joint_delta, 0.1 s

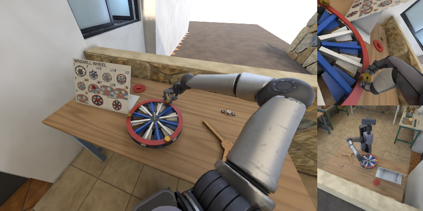R joints 153 55 11 100 -57 -31 -4, 524 -294 92, -2 1 -100, 95 30 -1, 17, tips 12 23 104, 20 52 105, 6 54 105, -9 37 47. Torso joints 685. Base. Head -26 46. Camera 123 -38 540, 63 -30 -72, -43 -90 0

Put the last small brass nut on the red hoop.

R523216322574477680941485t501515496i499493498m499489496r500500500 B500500500 E500500
